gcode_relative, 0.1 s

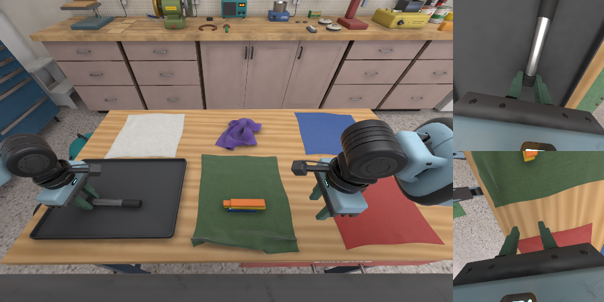R 349 -226 950, 0 -1 -100, 100 -1 0, 40. L 395 397 882, 0 -1 -100, -100 4 0, 23. Base. Head 0 49. Camera 167 0 1360, 66 0 -75, 0 -100 0

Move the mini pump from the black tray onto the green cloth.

T2 G91 G1 X0.0 Y0.0 Z7.0 A0.0 B0.0 C0.0 S0.0
